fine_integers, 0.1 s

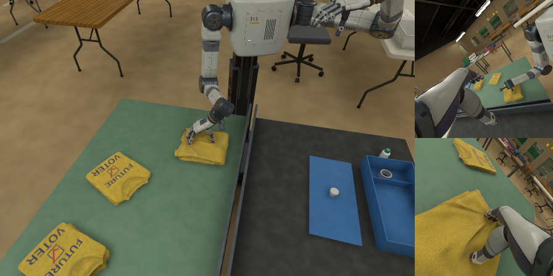R 422 -328 819, 0 0 -100, -7 -100 0, 96, tips 17 -8 122, 21 106 124, 4 106 125, -13 107 121, -28 103 103. L 450 121 1365, -1 -39 -92, 3 92 -39, 96, tips 15 12 123, 21 -104 125, 4 -107 126, -12 -107 122, -28 -105 102. Camera 1330 -413 1769, -70 9 -71, 13 99 0
42183,-32840,81931,31353,-1064,78,9600,1665,-839,12232,2101,10586,12416,370,10605,12505,-1266,10651,12138,-2778,10337,10279,44978,12068,136532,-470,-30784,6210,9600,1501,1207,12284,2077,-10400,12479,415,-10656,12553,-1233,-10704,12186,-2800,-10454,10210

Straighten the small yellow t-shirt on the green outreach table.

41587,-32660,81731,31094,-3511,-80,9600,1865,-866,12237,2099,10502,12406,361,10589,12509,-1266,10751,12138,-2797,10404,10259,45023,12053,136516,-467,-30778,6212,9600,1513,1195,12331,2082,-10560,12381,415,-10651,12558,-1236,-10696,12191,-2785,-10402,10212
